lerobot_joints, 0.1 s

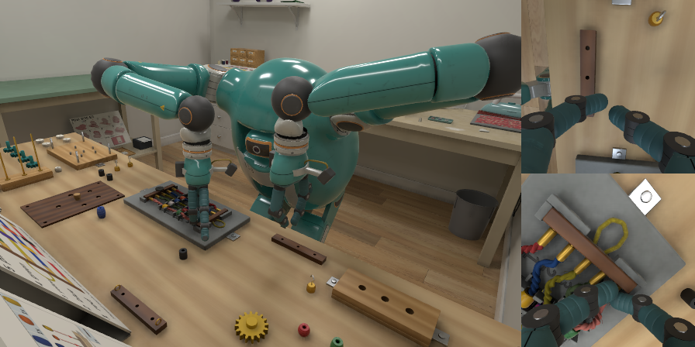R joints 123 38 -82 108 92 -80 49, 428 42 32, 7 5 -100, 67 73 9, 39, tips 0 0 141, 12 104 128, -12 9 143. L joints 151 90 -115 131 -68 77 62, 381 243 93, -7 0 -100, 100 0 -7, 48, tips 0 9 145, 12 -9 146, -12 -103 128. Torso joints 353. Base. Camera 851 516 434, -73 -54 -42, -60 80 4
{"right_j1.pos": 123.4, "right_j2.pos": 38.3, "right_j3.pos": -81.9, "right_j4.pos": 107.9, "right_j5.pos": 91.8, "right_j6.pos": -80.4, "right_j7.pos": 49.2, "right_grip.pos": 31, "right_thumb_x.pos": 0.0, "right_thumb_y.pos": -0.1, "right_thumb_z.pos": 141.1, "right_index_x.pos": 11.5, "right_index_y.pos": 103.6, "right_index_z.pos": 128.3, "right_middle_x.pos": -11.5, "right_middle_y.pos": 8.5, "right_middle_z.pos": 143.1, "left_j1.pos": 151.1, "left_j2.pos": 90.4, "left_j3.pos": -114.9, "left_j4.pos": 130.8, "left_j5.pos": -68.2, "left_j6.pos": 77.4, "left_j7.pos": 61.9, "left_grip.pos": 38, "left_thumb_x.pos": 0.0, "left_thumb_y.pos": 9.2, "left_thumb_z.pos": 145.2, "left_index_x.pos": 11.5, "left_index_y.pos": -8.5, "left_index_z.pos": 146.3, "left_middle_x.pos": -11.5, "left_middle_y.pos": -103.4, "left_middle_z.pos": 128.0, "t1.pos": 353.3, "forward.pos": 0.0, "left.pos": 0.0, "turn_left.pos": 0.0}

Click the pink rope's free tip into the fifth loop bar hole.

{"right_j1.pos": 123.3, "right_j2.pos": 38.6, "right_j3.pos": -81.8, "right_j4.pos": 108.2, "right_j5.pos": 91.9, "right_j6.pos": -80.4, "right_j7.pos": 49.0, "right_grip.pos": 19, "right_thumb_x.pos": 0.0, "right_thumb_y.pos": -2.1, "right_thumb_z.pos": 141.1, "right_index_x.pos": 11.5, "right_index_y.pos": 103.6, "right_index_z.pos": 128.4, "right_middle_x.pos": -11.5, "right_middle_y.pos": -2.5, "right_middle_z.pos": 143.1, "left_j1.pos": 151.1, "left_j2.pos": 90.4, "left_j3.pos": -114.9, "left_j4.pos": 130.8, "left_j5.pos": -68.2, "left_j6.pos": 77.4, "left_j7.pos": 61.9, "left_grip.pos": 38, "left_thumb_x.pos": 0.0, "left_thumb_y.pos": 9.1, "left_thumb_z.pos": 145.2, "left_index_x.pos": 11.5, "left_index_y.pos": -8.4, "left_index_z.pos": 146.3, "left_middle_x.pos": -11.5, "left_middle_y.pos": -103.5, "left_middle_z.pos": 127.9, "t1.pos": 353.3, "forward.pos": 0.0, "left.pos": -0.2, "turn_left.pos": 0.0}
